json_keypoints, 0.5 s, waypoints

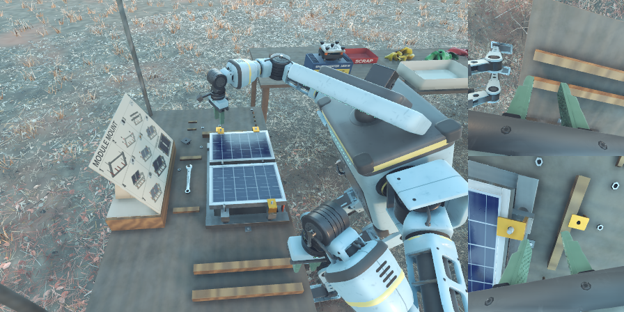R 560 -416 946, -1 0 -100, 45 -89 0, 42. L 365 331 989, 1 0 -100, 100 1 1, 34. Base. Camera 568 590 1643, -6 -73 -69, -100 8 0
{"right": {"points": [561.4, -416.0, 1065.9, 546.5, -388.6, 945.9, 574.4, -444.2, 945.9]}, "left": {"points": [363.3, 331.6, 1108.8, 391.7, 331.3, 989.2, 337.8, 331.0, 988.5]}, "base": [0.0, 0.0, 0.000]}

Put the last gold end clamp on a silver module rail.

{"right": {"points": [563.6, -437.7, 1049.5, 565.7, -406.5, 929.5, 558.8, -468.3, 929.4]}, "left": {"points": [363.3, 331.3, 1108.5, 391.7, 331.3, 988.9, 337.7, 330.9, 988.2]}, "base": [-0.2, 0.0, 0.000]}
